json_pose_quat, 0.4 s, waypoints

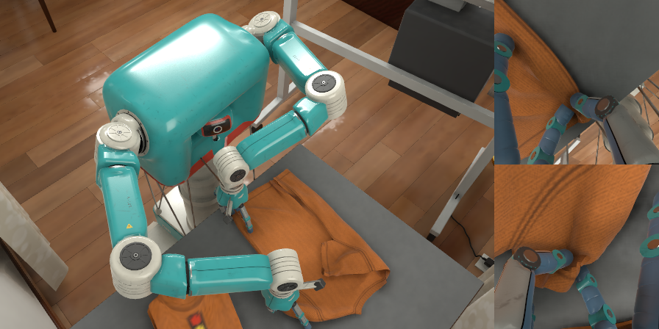R 534 -242 794, 0 0 -100, 5 -100 0, 0, tips 0 -14 121, 85 0 117, 0 -1 122, -78 0 121. L 277 -123 794, 0 -1 -100, -17 -99 1, 0, tips 0 1 122, 75 0 122, 0 -12 122, -76 0 122. Base. Camera 703 -545 1841, -39 44 -81, 75 66 0
{"right": {"position": [0.534, -0.242, 0.794], "rotation": [0.001, -1.000, -0.024, 0.001], "gripper": 0.000, "thumb": [0.000, -0.014, 0.121], "index": [0.085, 0.000, 0.117], "middle": [0.000, -0.001, 0.122], "ring": [-0.078, 0.000, 0.121]}, "left": {"position": [0.277, -0.123, 0.794], "rotation": [0.007, 0.996, -0.085, 0.001], "gripper": 0.000, "thumb": [0.000, 0.001, 0.122], "index": [0.075, 0.000, 0.122], "middle": [0.000, -0.012, 0.122], "ring": [-0.076, 0.000, 0.122]}, "base": [0.000, 0.000, 0.000]}

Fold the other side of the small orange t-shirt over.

{"right": {"position": [0.536, -0.233, 0.822], "rotation": [0.001, -1.000, -0.017, 0.001], "thumb": [0.000, -0.001, 0.115], "index": [0.086, 0.000, 0.117], "middle": [0.000, -0.021, 0.106], "ring": [-0.076, 0.000, 0.122]}, "left": {"position": [0.277, -0.119, 0.810], "rotation": [0.039, 0.996, -0.085, -0.001], "thumb": [0.000, -0.013, 0.113], "middle": [0.000, 0.010, 0.109]}}
